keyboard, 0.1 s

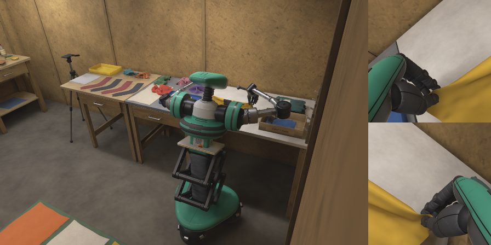R 476 1052 1937, -4 99 10, 47 -7 88, 0, tips 14 40 124, 20 52 126, 4 50 125, -13 47 122, -28 49 109. L 178 1054 2112, 8 100 1, -56 5 -83, 0, tips 15 -39 125, 25 -51 126, 4 -53 126, -13 -47 122, -28 -49 109. Base. Camera 1164, -3 53 85, 100 5 0

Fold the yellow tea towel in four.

R> d4 r10 w9 i1 L> d3 r9 w7 i1
